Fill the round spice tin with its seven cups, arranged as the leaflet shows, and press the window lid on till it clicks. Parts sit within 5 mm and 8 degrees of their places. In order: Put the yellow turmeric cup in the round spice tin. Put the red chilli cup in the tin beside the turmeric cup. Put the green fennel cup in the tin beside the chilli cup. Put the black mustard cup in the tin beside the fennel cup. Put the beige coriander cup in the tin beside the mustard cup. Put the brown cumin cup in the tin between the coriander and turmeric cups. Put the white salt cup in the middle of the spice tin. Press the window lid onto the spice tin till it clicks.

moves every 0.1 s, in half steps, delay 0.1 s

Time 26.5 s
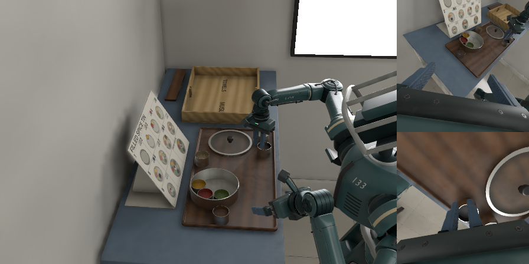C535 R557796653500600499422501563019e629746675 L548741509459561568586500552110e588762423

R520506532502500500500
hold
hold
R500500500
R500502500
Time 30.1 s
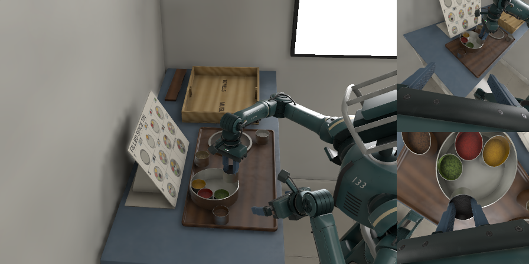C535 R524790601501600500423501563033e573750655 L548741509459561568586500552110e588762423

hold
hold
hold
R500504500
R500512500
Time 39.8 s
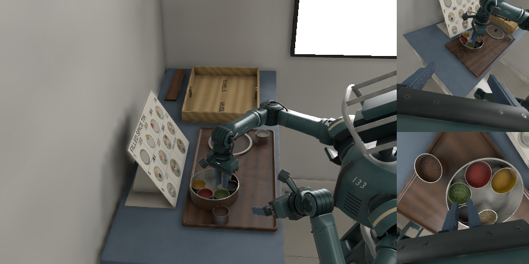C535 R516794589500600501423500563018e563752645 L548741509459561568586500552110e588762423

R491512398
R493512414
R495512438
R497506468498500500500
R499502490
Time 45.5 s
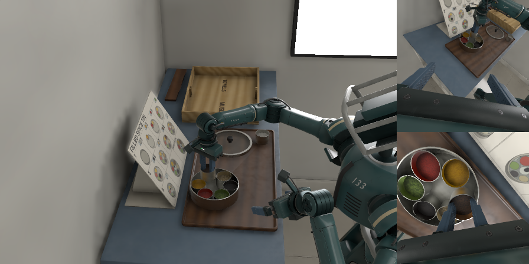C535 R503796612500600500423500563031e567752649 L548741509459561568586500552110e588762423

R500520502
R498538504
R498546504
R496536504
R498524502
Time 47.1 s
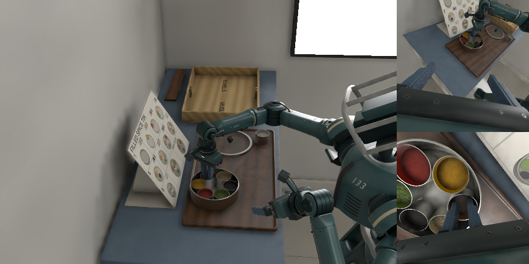C535 R502806613500600500423500563018e568755650 L548741509459561568586500552110e588762423

hold
R500474500
R504450504
R523440526
R544452552
R558472572
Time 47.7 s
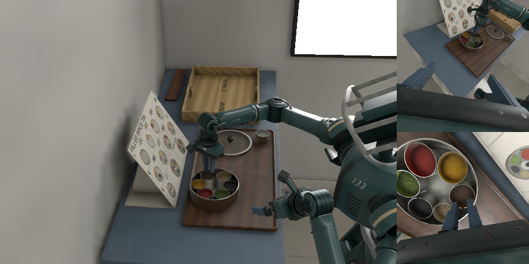C535 R505797616500600500423500563018e569753651 L548741508459561568586500552110e588762423

R567488579e575486560
R571498583
R571500583
R571502583
R569500581
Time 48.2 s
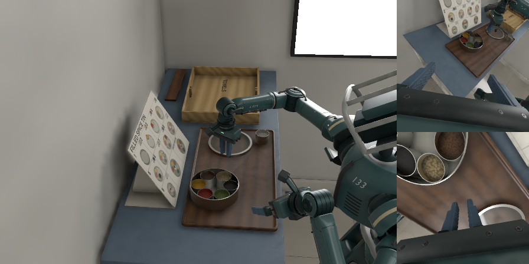C535 R523794637500600500423500563018e588750666 L548741509459561568586500552110e588762423

R571500581
R571500583
R571502583
R569502583
R571504581
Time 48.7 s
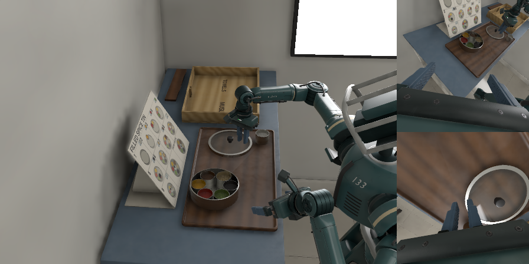C535 R541794658500600500423500563018e611748674 L548741509459561568586500552110e588762423

R571506581
R571510581
R567510579
R555510564e552502496
R541506548e534506496
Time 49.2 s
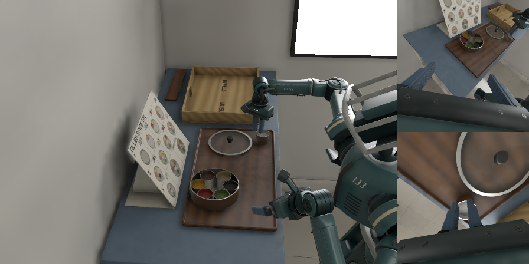C535 R559796679500600500423501563018e632745674 L548741509459561568586500552110e588762423

R521504526e518498496
Re506496499
R500500500
hold
R500504500
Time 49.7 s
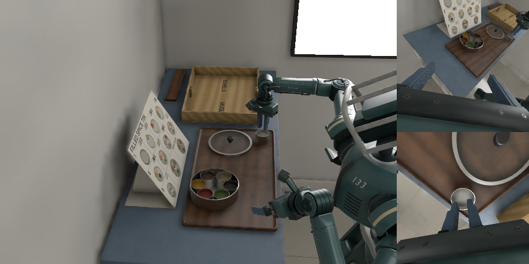C535 R562797683500600500423501563018e637746674 L548741509459561568586500552110e588762423

R498516500502500500500
R498530500
R498538498
R498536498
R498526500
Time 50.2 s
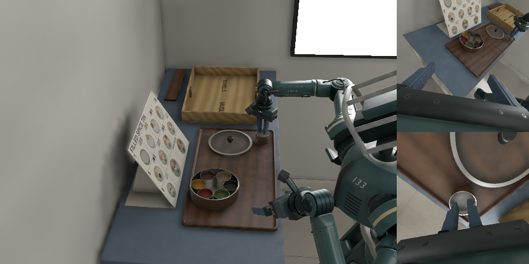C535 R562802683501600500423500563018e636746674 L548741509459561568586500552110e588762423

R500514500500500500516
R500506500
hold
hold
hold
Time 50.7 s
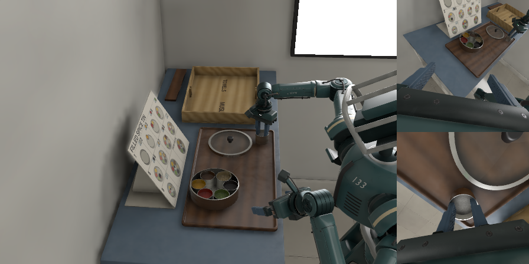C535 R562806683500600500422500563031e636745674 L548741509459561568586500552110e588762423

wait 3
R502502502
hold
hold
R500474502
R500446500
R493418489
R485412473
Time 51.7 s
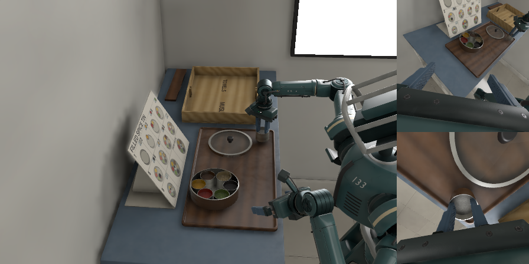C535 R562802684500600500423500563031e636745674 L548741509459561568586500552110e588762423

R466436445
R449472421
R440494406
R437500404
R440500406
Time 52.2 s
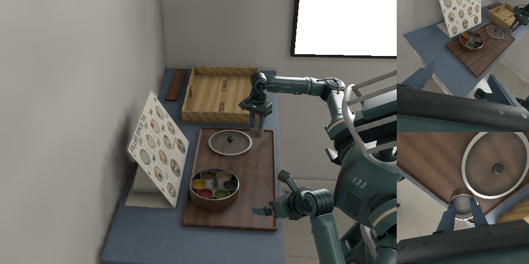C535 R553788669501600501423500563031e626746675 L548741509459561568586500552110e588762423

R440502406
R440500406
R440500406
R440500406e411506475 Le500498500
R438500406498500500500e410502469
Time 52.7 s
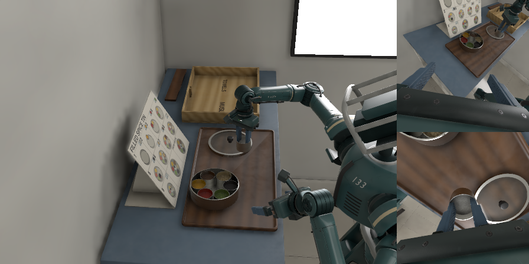C535 R539788647501600501423500563031e604749672 L548741509459561568586500552110e588762423

R440498406
R440500406
R439500404
R440500406
R442504406
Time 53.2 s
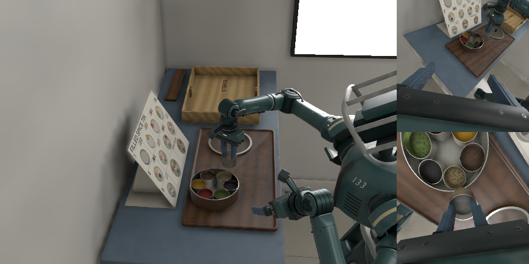C535 R523788622501600500423501563031e581750661 L548741509459561568586500552110e588762423

R444510411
R456522430
R471530455
R486524479
hold
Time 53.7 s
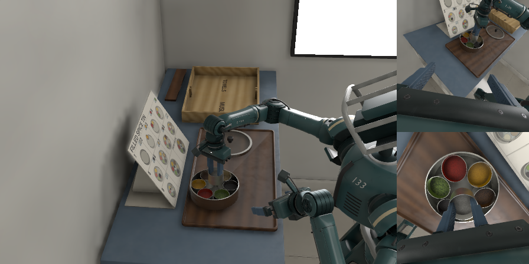C535 R509792600501600500423501563031e565752647 L548741508459561568586500552110e588762423

hold
hold
R500500500
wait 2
R500502500
R500504500
R500508500
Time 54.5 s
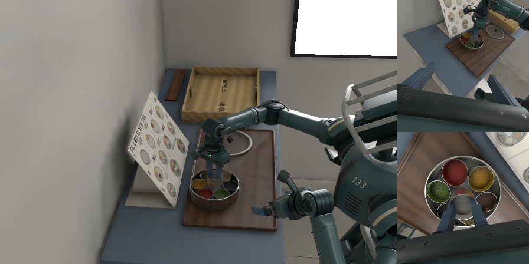C535 R509794599501600500423500563031e565752647 L548741509459561568586500552110e588762423

R500508500
R500508500
R500508500
R500508500
hold
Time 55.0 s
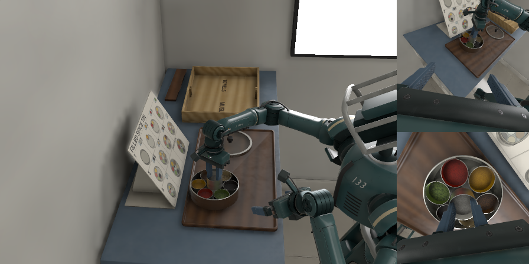C535 R509796599501600500423501563031e565753647 L548741509459561568586500552110e588762423

hold
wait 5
R500518500
R500538500
R500546500
R500538500
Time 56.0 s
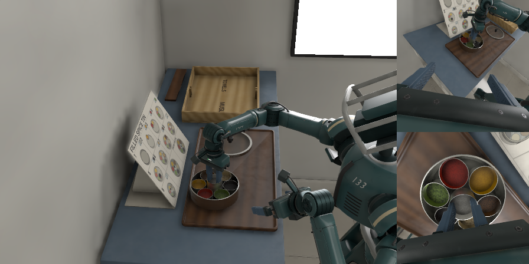C535 R509800599501600500423500563031e565755647 L548741509459561568586500552110e588762423

R500524500
hold
R500504500
hold
R500504500500500500490
R500504500500500500490
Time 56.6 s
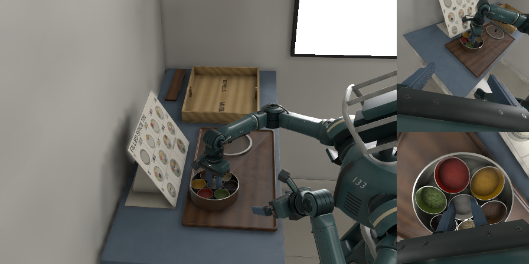C535 R509805599500600500423500563031e566757647 L548741509459561568586500552110e588762423

R500502500500500500490
hold
hold
hold
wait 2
R500474500
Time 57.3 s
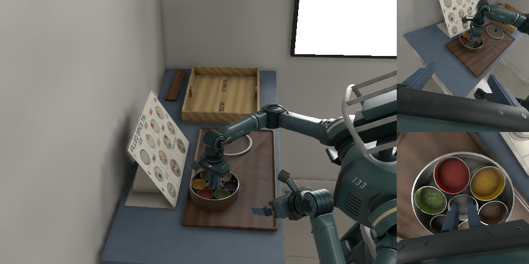C535 R509806599500600500423500563018e566757647 L548741509459561568586500552110e588762423

R500450504500500500532
R506440521497506506500
R513450543492512515500
R517468567488518521500
R518486578486520524500
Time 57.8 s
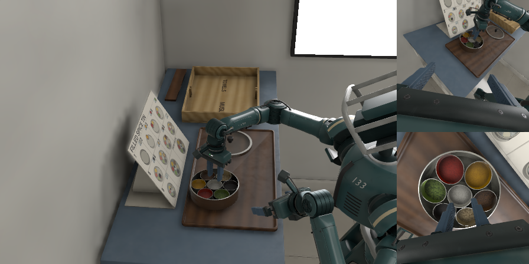C535 R510795603495600498425498566039e569754652 L548741508459561568586500552110e588762423

R519496582487520526500
R519494582487522528500
R519494582487522528500
R519492582485520526500
R519494582485520526500
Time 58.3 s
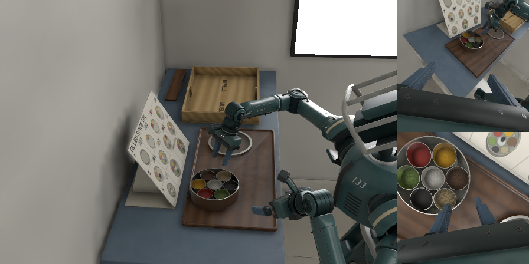C535 R515792624471595489440491580050e594752668 L548741509459561568586500552110e588762423

R519492584485522526500
R521492584487522526500
R521492584487522528500
R521492584487520528500e593480504
R521492584485520528500
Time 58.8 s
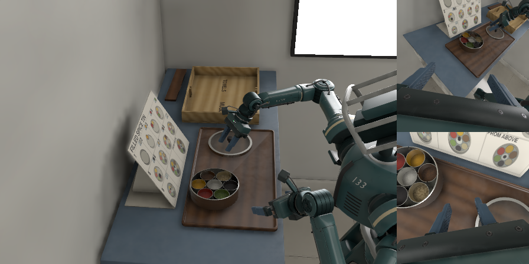C535 R519791643450585485457491590050e621746675 L548741509459561568586500552110e588762423

R519490586485522528500
R521492586487522526500
R521494582487520526500
R520502576487520526500
R517522567488518521500
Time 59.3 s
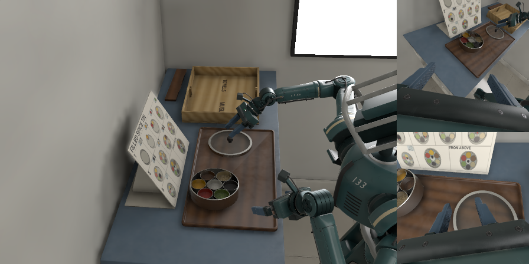C535 R525788667426567487479496598050e640743673 L548741509459561568586500552110e588762423

R514540555492514517500
R508552535495508511500
R504550518
R500532504
R500512500
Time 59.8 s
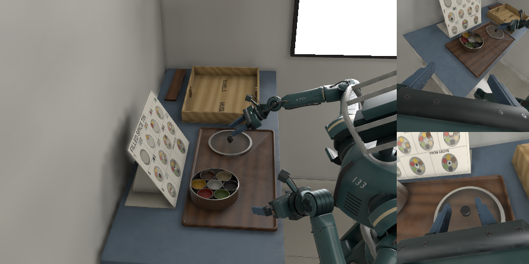C535 R528797679417555491489501599050e645747672 L548741509459561568586500552110e588762423

R500502500
hold
R500502500
R496514498
R492528497498500500500
R489538495
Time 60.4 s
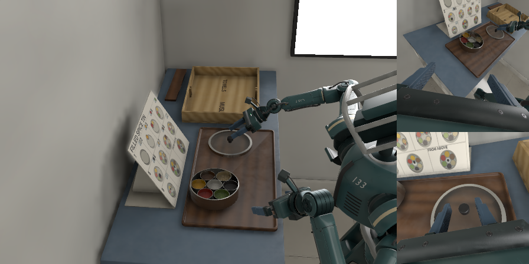C535 R528800679417556491489501599050e644747672 L548741509459561568586500552110e588762423

R490536497
R492526499
R496514500
hold
hold
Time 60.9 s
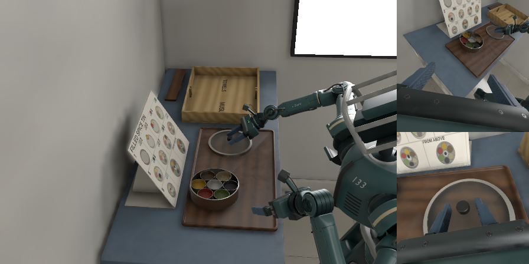C535 R526808678417555490490502599050e640750673 L548741509459561568586500552110e588762423

R500500500500500500460
R500500500500500500460
R500500500500500500460
R500500500500500500463
hold
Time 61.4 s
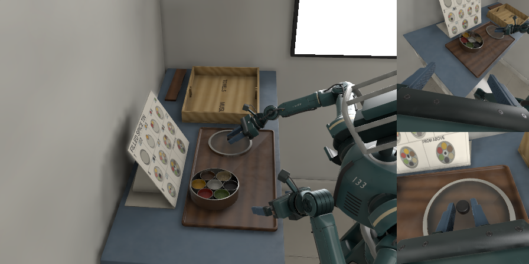C535 R526808678417555490490501599028e640750673 L548741509459561568586500552110e588762423

hold
hold
hold
R500470500e508494501
R500440498e518488496
R497410488500498500500e518478496 Le500498500
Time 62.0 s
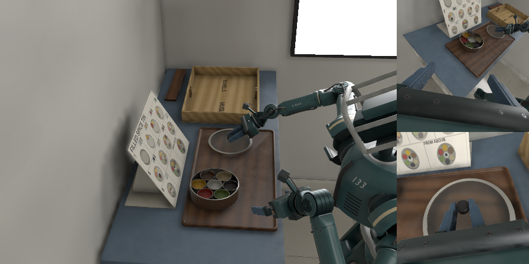C535 R526806678417556490489502599025e641749673 L548741509459561568586500552110e588762423

R493406471500494500500
R485434435500486500500
R477470402500480502500
R471494382498476500500
R471500380498474500500
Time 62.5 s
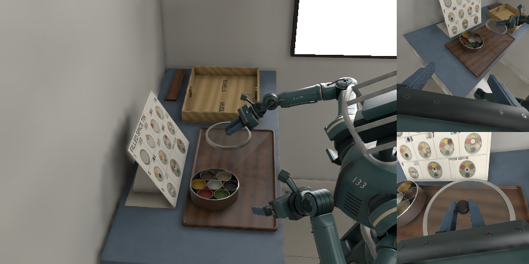C535 R522789663419556482479501598025e641745673 L548741509459561568586500552110e588762423

R471500380500474500500
R473500382500476502500
R473500382500476500500
R473500382500474500500
R473498380500474500500
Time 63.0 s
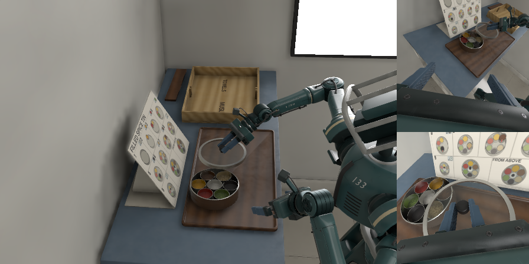C535 R516789636424556466460502592025e629745675 L548741509459561568586500552110e588762423

R473498382500476500500
R475500382500476500500
R476502388500476500500
R482512411498482500500
R488522443500488500500
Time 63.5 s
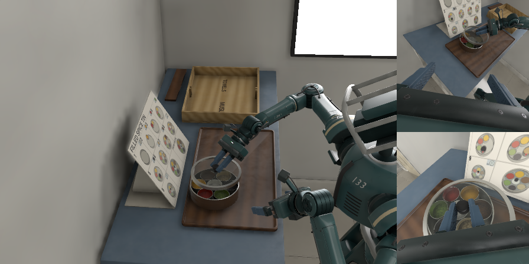C535 R509790603435556449439502579025e609751673 L548741509459561568586500552110e588762423

R495518472e475504495
R499506492500498502500e492494499
R500498500
hold
hold
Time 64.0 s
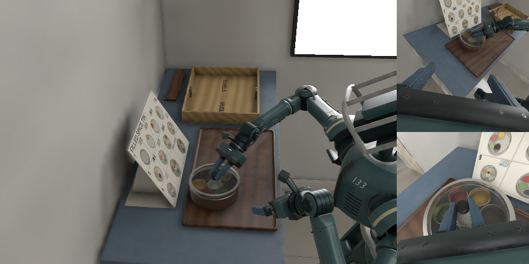C535 R508793598437556446436501577025e603752672 L548741509459561568586500552110e588762423

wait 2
R500504500
R500506500
R500508500
R500508502
R500510500
